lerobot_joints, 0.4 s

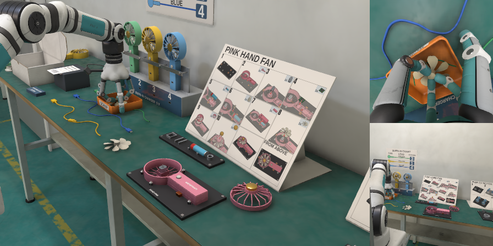R joints -32 53 57 0 71 28, 656 370 19, 0 0 -100, 100 6 0, 13, tips 0 -14 132, 88 -28 146, 9 12 132, -8 12 132, -88 -28 145. Torso joints 521. Base. Camera 83 -938 545, 51 76 -40, 83 -56 0
{"j1.pos": -31.8, "j2.pos": 52.9, "j3.pos": 56.5, "j4.pos": 0.0, "j5.pos": 70.6, "j6.pos": 28.3, "grip.pos": 8, "thumb_x.pos": 0.0, "thumb_y.pos": -14.0, "thumb_z.pos": 131.7, "index_x.pos": 87.9, "index_y.pos": -28.2, "index_z.pos": 145.6, "middle_x.pos": 8.6, "middle_y.pos": 11.5, "middle_z.pos": 131.8, "ring_x.pos": -8.5, "ring_y.pos": 12.0, "ring_z.pos": 132.0, "little_x.pos": -88.1, "little_y.pos": -28.3, "little_z.pos": 145.3, "t1.pos": 521.0, "forward.pos": 0.0, "left.pos": 0.0, "turn_left.pos": 0.0}

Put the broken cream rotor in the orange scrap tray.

{"j1.pos": -31.8, "j2.pos": 52.8, "j3.pos": 56.5, "j4.pos": 0.0, "j5.pos": 70.6, "j6.pos": 28.3, "grip.pos": 10, "thumb_x.pos": 0.0, "thumb_y.pos": -14.9, "thumb_z.pos": 131.7, "index_x.pos": 88.0, "index_y.pos": -28.2, "index_z.pos": 145.5, "middle_x.pos": 9.7, "middle_y.pos": 12.5, "middle_z.pos": 132.0, "ring_x.pos": -9.6, "ring_y.pos": 13.0, "ring_z.pos": 132.2, "little_x.pos": -88.6, "little_y.pos": -29.0, "little_z.pos": 145.8, "t1.pos": 521.0, "forward.pos": 0.0, "left.pos": -0.2, "turn_left.pos": 0.0}
